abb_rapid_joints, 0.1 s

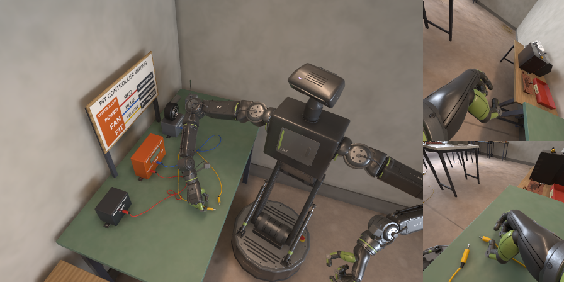R joints 49 76 -76 105 116 -34 -15, 394 -248 858, -25 45 -86, 88 48 0, 13, tips 17 27 106, 17 67 108, 6 43 74, -10 40 66, -21 39 59. L joints 45 89 -46 129 57 -40 124, 476 280 1081, 46 -75 -48, -74 -62 25, 12, tips 17 -28 106, 17 -66 108, 6 -44 74, -10 -40 66, -22 -39 59. Torso joints 434. Base. Camera 945 162 1963, -58 -41 -70, -58 81 1
T_ROB_R: MoveAbsJ [49.2,75.8,-75.9,105.5,115.7,-33.8,-15.2], vmax, fine, tool0;
T_ROB_R: g_MoveTo 12.9;
T_ROB_R: Set_thumb [16.8,27.3,106.3];
T_ROB_R: Set_index [17.2,66.9,107.7];
T_ROB_R: Set_middle [6.1,43.5,73.8];
T_ROB_R: Set_ring [-9.8,40.5,65.7];
T_ROB_R: Set_little [-21.5,38.8,59.4];
T_ROB_L: MoveAbsJ [45.2,89.2,-45.5,129.0,56.9,-39.7,123.6], vmax, fine, tool0;
T_ROB_L: g_MoveTo 12.4;
T_ROB_L: Set_thumb [17.2,-27.6,106.2];
T_ROB_L: Set_index [17.2,-66.5,108.0];
T_ROB_L: Set_middle [6.1,-43.5,74.2];
T_ROB_L: Set_ring [-9.7,-40.3,65.9];
T_ROB_L: Set_little [-21.5,-38.6,59.0];
Set_torso [433.9];
Set_base [0.0,0.0,0.0];

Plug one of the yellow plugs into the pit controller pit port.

T_ROB_R: MoveAbsJ [46.8,74.3,-76.5,104.4,115.4,-31.2,-16.9], vmax, fine, tool0;
T_ROB_R: g_MoveTo 12.8;
T_ROB_R: Set_thumb [16.2,27.3,105.9];
T_ROB_R: Set_index [16.9,66.7,107.6];
T_ROB_R: Set_middle [6.0,43.6,74.0];
T_ROB_R: Set_ring [-9.8,40.6,65.7];
T_ROB_R: Set_little [-21.2,38.8,59.3];
T_ROB_L: Set_thumb [17.2,-27.5,106.9];
T_ROB_L: Set_index [16.9,-66.4,107.9];
T_ROB_L: Set_middle [6.1,-43.4,73.8];
T_ROB_L: Set_ring [-9.7,-40.3,66.1];
T_ROB_L: Set_little [-21.3,-38.6,59.0];
Set_base [-0.1,-0.1,0.0];
